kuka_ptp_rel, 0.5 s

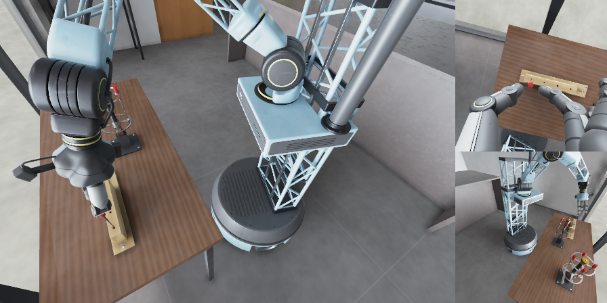R joints 25 50 75 116 107 -52 -33, 633 314 966, 26 14 -96, 48 -88 0, 28, tips 0 -27 176, 30 124 157, 0 25 178, -30 124 157. Torso joints 472. Base. Camera 396 605 1422, -18 -64 -75, -98 21 5

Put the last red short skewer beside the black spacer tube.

PTP_REL {A1 -0.50, A2 0.33, A3 -0.60, A4 -0.09, A5 -0.54, A6 0.21, A7 0.38}
